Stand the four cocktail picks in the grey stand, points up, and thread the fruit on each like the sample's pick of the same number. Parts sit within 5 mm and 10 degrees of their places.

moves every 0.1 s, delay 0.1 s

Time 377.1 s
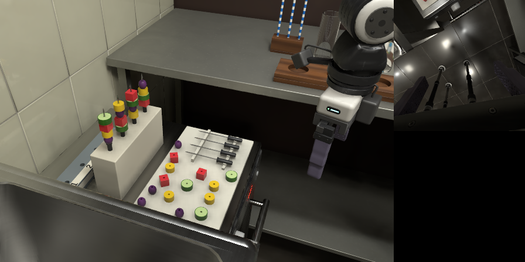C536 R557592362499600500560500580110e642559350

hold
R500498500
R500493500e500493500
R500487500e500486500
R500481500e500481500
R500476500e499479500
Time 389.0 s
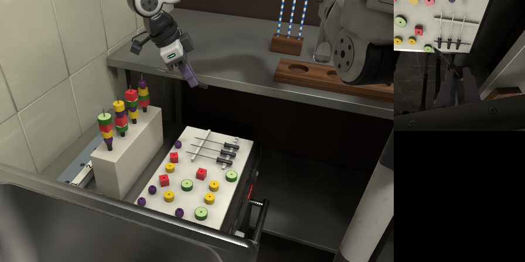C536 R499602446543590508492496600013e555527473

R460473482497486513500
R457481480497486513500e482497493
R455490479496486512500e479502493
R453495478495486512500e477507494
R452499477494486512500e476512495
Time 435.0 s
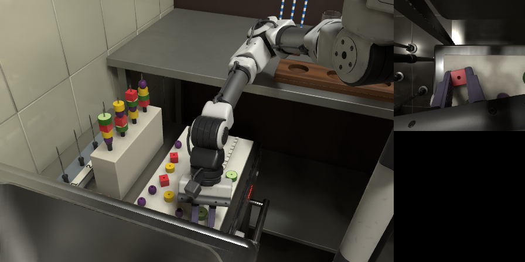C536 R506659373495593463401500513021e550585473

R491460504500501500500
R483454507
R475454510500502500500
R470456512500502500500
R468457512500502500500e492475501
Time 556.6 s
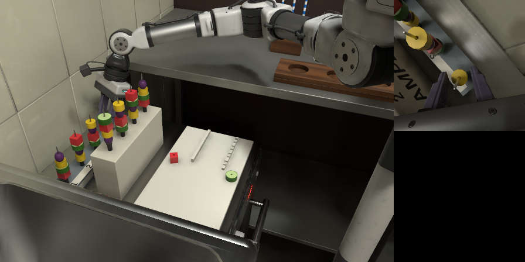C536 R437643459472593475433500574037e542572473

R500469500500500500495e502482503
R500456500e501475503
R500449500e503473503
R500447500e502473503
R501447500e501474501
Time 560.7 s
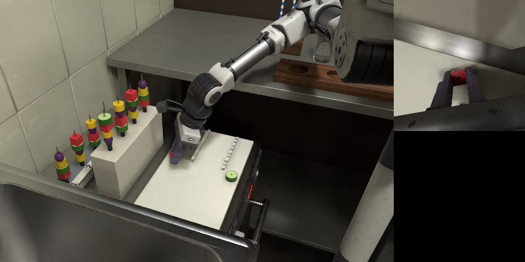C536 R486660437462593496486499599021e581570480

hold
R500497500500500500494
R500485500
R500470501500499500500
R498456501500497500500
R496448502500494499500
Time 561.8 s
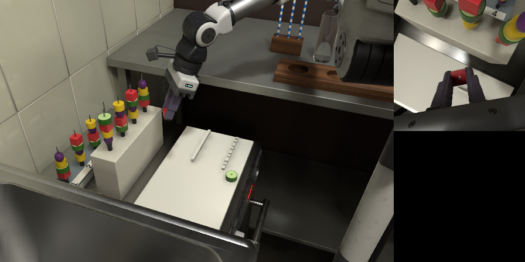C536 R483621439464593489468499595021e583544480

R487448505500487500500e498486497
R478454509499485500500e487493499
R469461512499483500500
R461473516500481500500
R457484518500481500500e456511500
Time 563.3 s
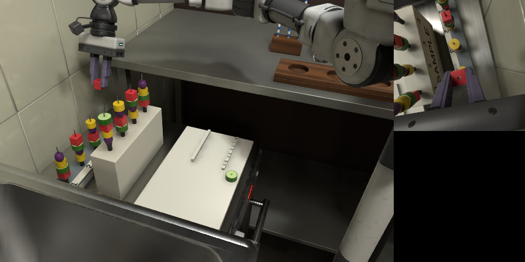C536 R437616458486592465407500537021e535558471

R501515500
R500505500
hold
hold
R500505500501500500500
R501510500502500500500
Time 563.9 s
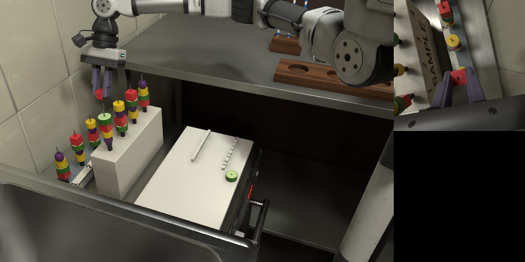C536 R437622459487592464407500535021e535562470

R501511500
R500512500
R500519500
R500527500e498511498
R500528500
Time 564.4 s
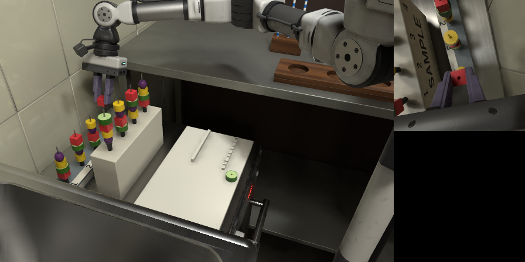C536 R437629459487593466406500535021e534566470

R500523500
R500515500
R500507501500500500511
hold
R500501500
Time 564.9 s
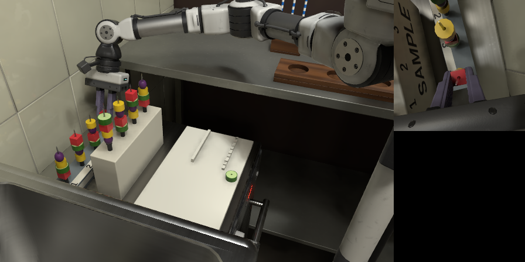C536 R437639459487593466406500535021e534571469

hold
hold
hold
R500485500
R501469500500500500508e503482504
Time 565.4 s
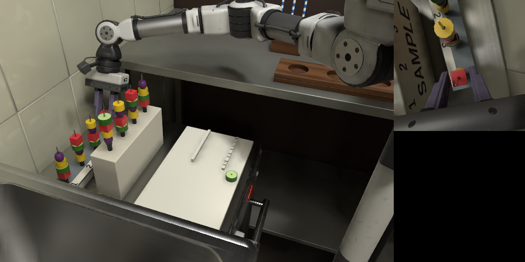C536 R437639459487593466407500535032e534571469

R506456498e508474507
R511449495500499500500e515472509
R515447493e517473509
R519449491500498500500e520475509
R526454489e526476510
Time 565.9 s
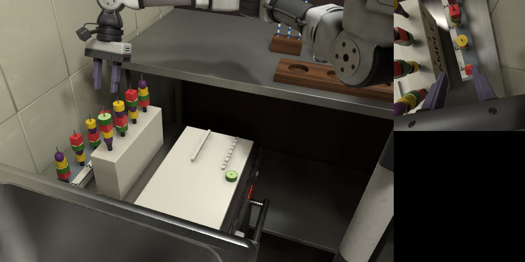C536 R442614456487593466406499535040e539558473

R535462486500498499500e530478510
R542474482499498499500e538486511
R547483480499497500500e543491511
R550495479499497500500e543495509
R550505478499497499500e542500507
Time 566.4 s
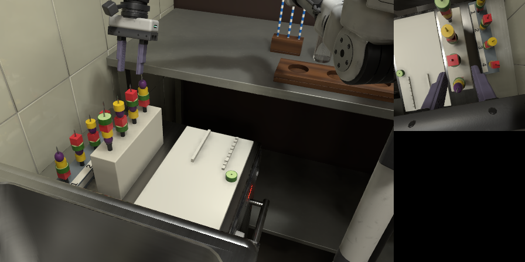C536 R463598447488593466405498531040e558548478

R549517479499497499500e539507505
R546525480499497499500e538512504
R543531482e535515502
R540535482499498500500e532517500
R539538483499497500500e532517499
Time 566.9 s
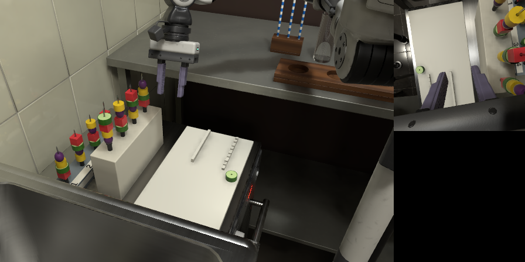C536 R488610436490593465404499527040e579552481

R538538484499497500500
R537538485500498500500
R536538484500498500500
R537538484500497499500e527516494
R537538484e526513493
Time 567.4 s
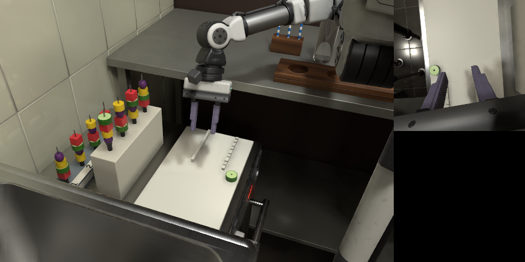C536 R508631427491593464402499522040e596562479

R536538485500498500500e526514491
R534538486500498500500e525514491
R525534490500498500500
R514528494
R506516498
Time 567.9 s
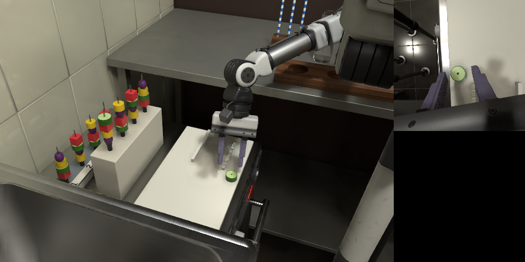C536 R525651420492593464402499518040e609570474

hold
R500500500
R500500500
R500502500
R500510500
R500518500499500500500
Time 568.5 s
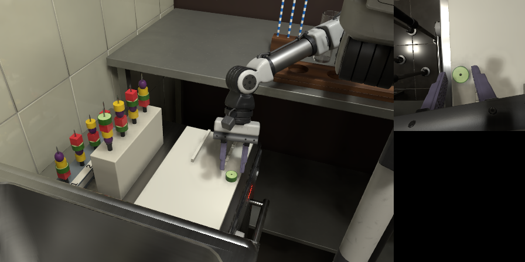C536 R526654420492593464402499518040e610572474

R500516500
R500508500
R500502500
hold
R500500500500500500485
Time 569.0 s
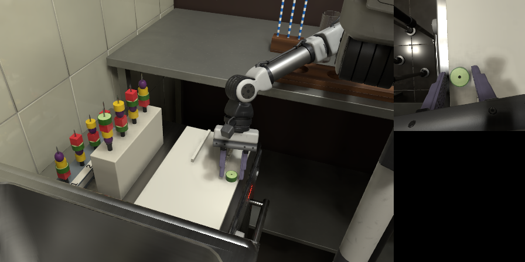C536 R526660419492593463402499518040e609576473

hold
R500500500
hold
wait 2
R500498500
R499485500
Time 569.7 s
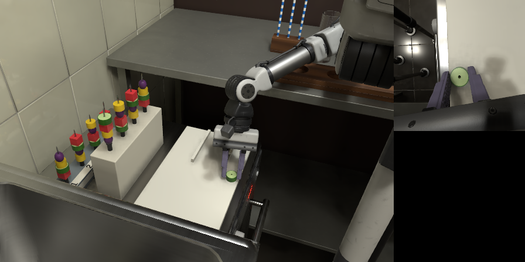C536 R526660420492593463402499518028e609576473

R498470501
R489459505500502499500
R479455509500504499500
R470457512500506500500e482481508
R465459515500507500500e479480509
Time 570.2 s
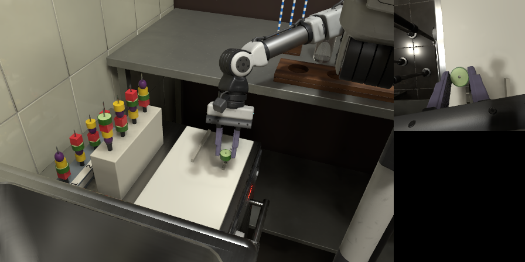C536 R519641422492593464403500523028e608568475

R464460515500508500500e477482508
R463460515500508500500e476485507
R463460516500508500500e475484506
R463460516500507500500
R463460516500507501500e474480503
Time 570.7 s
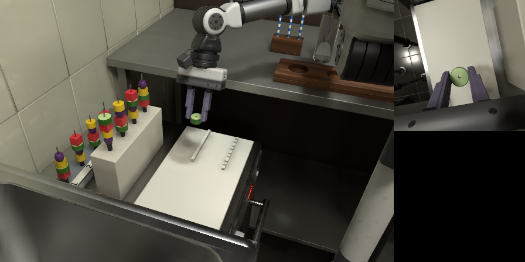C536 R500618431487593465407500536028e595558479

R463461516500508501500e475481502
R461462516500508500500e471482501
R459466517500508500500e469483500
R456472519500509501500e466485498
R453478520500509501500e464488497
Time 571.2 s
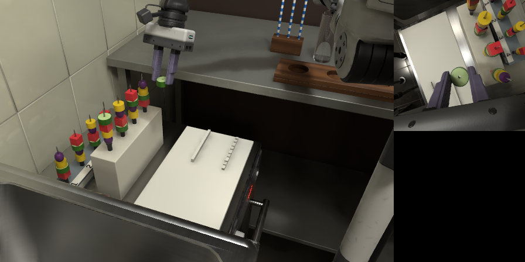C536 R479598440482593467413500550028e579548480

R450485521500509500500e462494496
R449493522500509500500e459496494
R450504522501509501500e461501493
R453515521501509501500e462506492
R460528518501508501500
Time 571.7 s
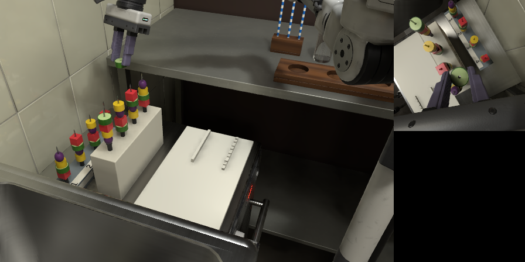C536 R452594452477593470422501563028e558545478

R467538515501506501500
R476545511501505500500e480521495
R482546508500505500500e486522496
R489539506e490519497
R494530503501501501500
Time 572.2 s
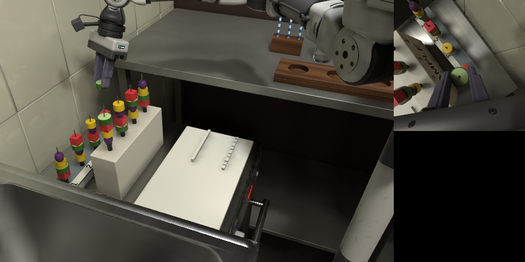C536 R438615458474593473430501571028e544555475

R498517501
R500505500
hold
hold
R501507500
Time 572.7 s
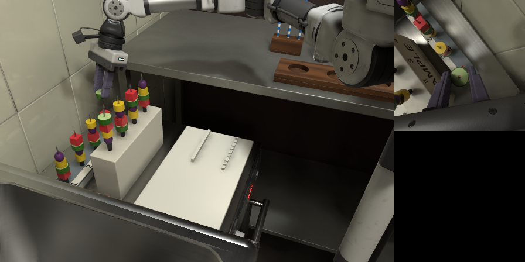C536 R437621459473593474430499571028e543559474

R501513499
R501514499
R500512500
R500513501
R500515500
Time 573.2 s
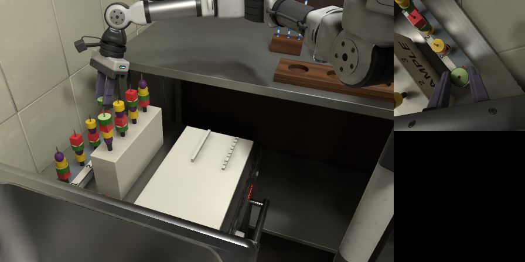C536 R437627459473593474430500571028e543562474

R500515500
R500513500e498505499
R500509500e498502499
R500505500500500500513e498501499
R500503500e500501500
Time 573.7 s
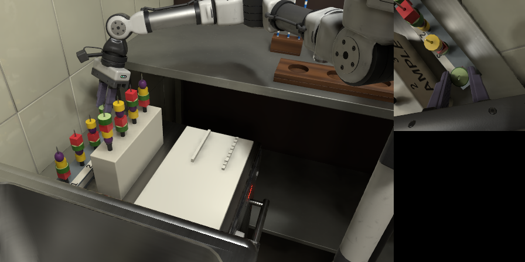C536 R437634459473593474430500571028e542565474

hold
hold
hold
hold
hold
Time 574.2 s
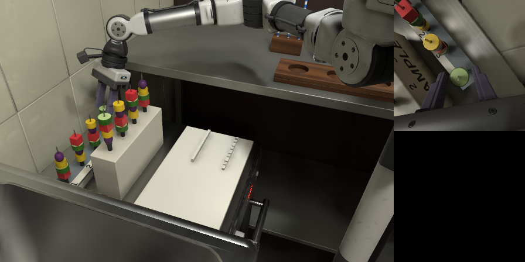C536 R437634459473593474430500571041e542566474

hold
R500485500
R500468500
R501455501e503476503
R502449502500500500518
R506446506e507472502
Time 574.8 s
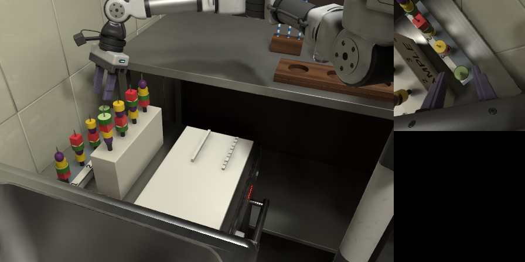C536 R437622459473593474430500571041e543560474

R510449510e510472502
R511458512
R510469510
R505483506
hold
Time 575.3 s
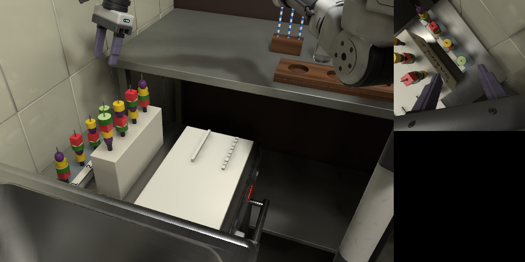C536 R442597464473593474430499571059e548548476

R500500500
hold
hold
hold
hold
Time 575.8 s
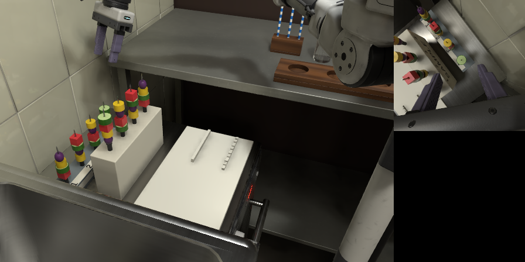C536 R442596464473593474430500571059e548547476

hold
hold
hold
hold
hold
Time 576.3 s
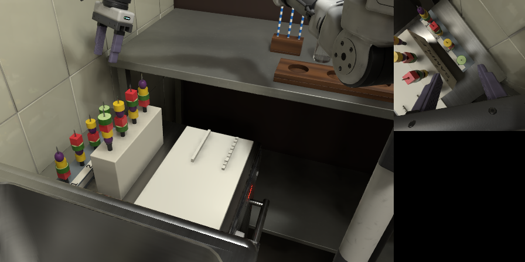C536 R442596464473593474430500571059e548547476

done
